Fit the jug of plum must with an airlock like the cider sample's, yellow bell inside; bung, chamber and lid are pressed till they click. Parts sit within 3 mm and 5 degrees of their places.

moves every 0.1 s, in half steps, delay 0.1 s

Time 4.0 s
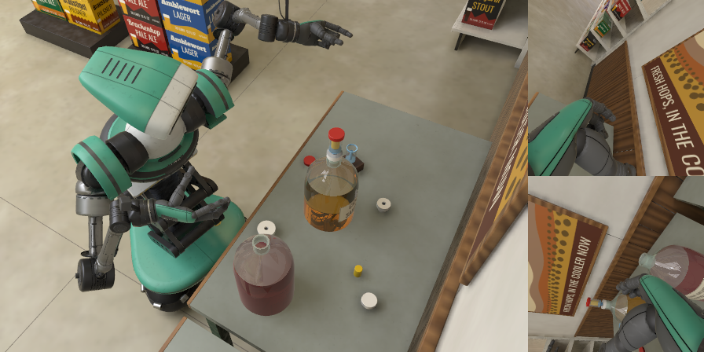C552 R451721412567483572573534441096t515488623i521606624m504606625r487607622l472604602e360796392 L545702524585513449455468416053t515500625i515407626m507457574r490460566l479461559e456723593

L526560462521532500500t499500500i500501500
L527562460520532497500t500499500i500502500m499500500r499500500
L527564460520532497500
L527564460519532499500m500500501r500500501
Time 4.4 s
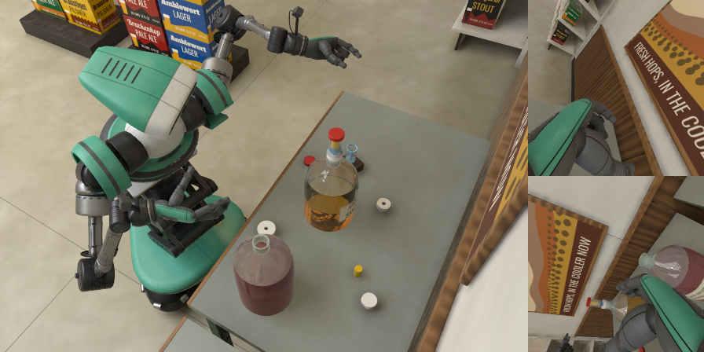C552 R451721412567483572573534441096t515488623i521606624m504606625r487607622l472604602e360796392 L550715515571521433436480426048t515497625i515411626m506457573r490460566l479461559e457729595

L528566458521532500500
L529568456521532500500
L530570455520532497500
L532572454520532497500i500499500
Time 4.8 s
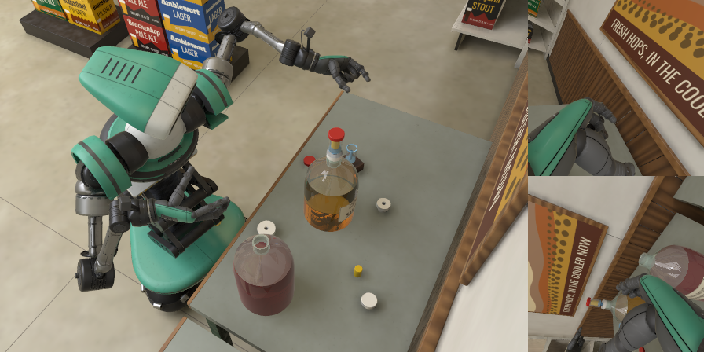C552 R451721412567483572573534441096t515488623i521606624m504606625r487607622l472604602e360796392 L555729506554531422420490441047t515496625i515411625m506457574r490460566l479461559e460730595

L532574451521532500500
L532576451521532500500
L533576449520532497500
L534578448520532497500
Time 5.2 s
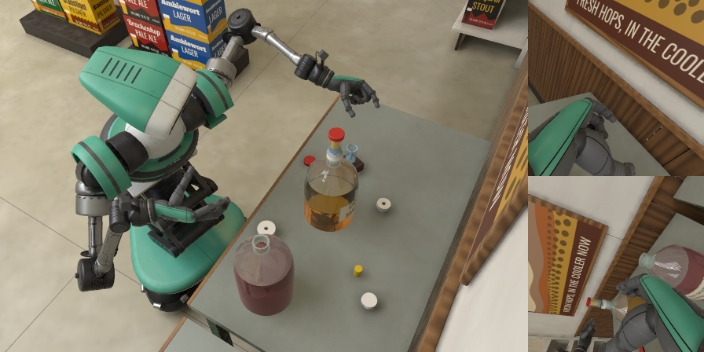C552 R451721412567483572573534441096t515488623i521606624m504606625r487607622l472604602e360796392 L561745495534543416408499461048t515496625i515411625m506457574r490460566l479461559e469731592

L534578448520532497500
L535578446520530497500
L535576446520530497500
L533576445521532500500
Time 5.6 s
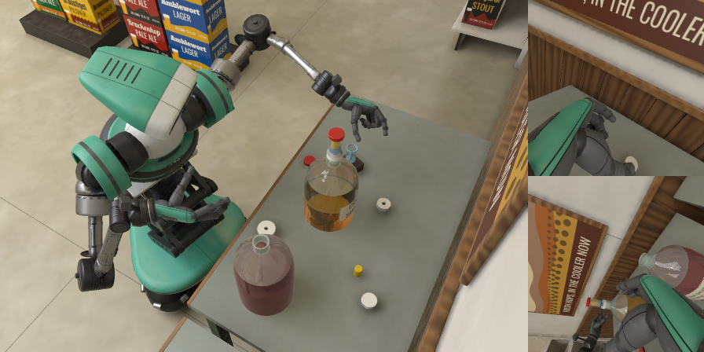C552 R451721412567483572573534441096t515488623i521606624m504606625r487607622l472604602e360796392 L566761485518553417402504482048t515496625i515411625m506457574r490460566l479461559e482734586

L533574445521532500500
L534572448520530497500
L533570449520530497500
L531566453520532497500
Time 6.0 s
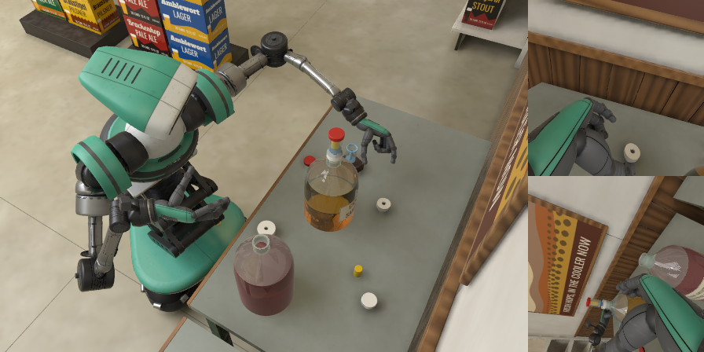C552 R451721412567483572573534441096t515488623i521606624m504606625r487607622l472604602e360796392 L574779473498566425401506509048t515496625i515411625m506457574r490460566l479461559e495747576

L528562454520532497500
L523554458521532496500
L520548463521532496500
L517536470520530497500
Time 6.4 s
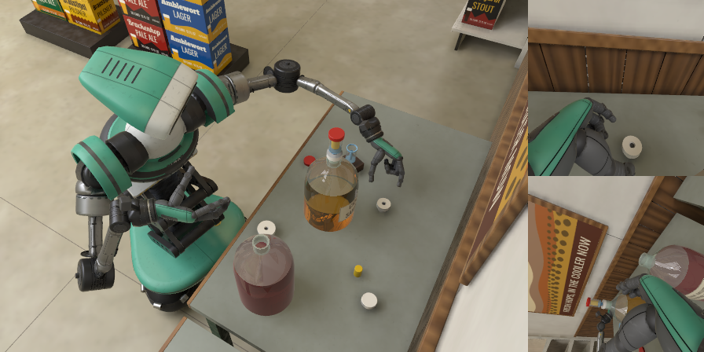C552 R451721412567483572573534441096t515488623i521606624m504606625r487607622l472604602e360796392 L579793463482576437406504533048t515496625i515411625m506457574r490460566l479461559e504765561

L510524478518526496500
L505512487514520496500
L503504495511514497500
L501500498507508499500
